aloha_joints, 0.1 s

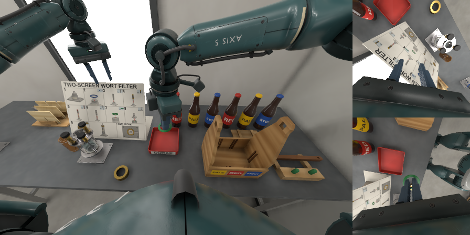R joints 118 8 -102 101 -62 75 151, 356 53 275, -3 6 -100, -91 -42 0, 7. L joints 102 45 -82 72 93 -108 63, 540 321 329, 0 0 -100, -58 81 0, 40. Torso joints 419. Base. Head 3 45. Camera 111 5 549, 71 4 -70, 5 -100 0
[1.773, 0.786, -1.431, 1.251, 1.617, -1.885, 1.101, 0.37, 2.059, 0.143, -1.785, 1.756, -1.081, 1.305, 2.644, 0.06, 0.419, 0.000, 0.000, 0.000, 0.052, 0.780]

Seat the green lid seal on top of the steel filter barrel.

[1.773, 0.787, -1.430, 1.251, 1.617, -1.884, 1.101, 0.37, 2.014, -0.011, -1.770, 1.674, -1.105, 1.286, 2.581, 0.10, 0.419, 0.000, 0.000, 0.000, 0.053, 0.779]
